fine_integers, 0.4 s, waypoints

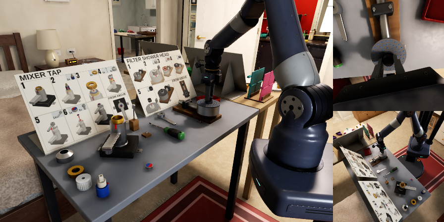R 293 -392 910, 1 0 -100, -47 -88 -1, 29. Base. Camera 384 622 1271, 10 -91 -40, -99 -11 1
29312,-39221,90991,-30453,7545,-111,2874,0,0,0

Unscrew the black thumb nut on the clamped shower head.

29340,-39265,91058,-30906,-5403,-79,1965,3,-2,-1
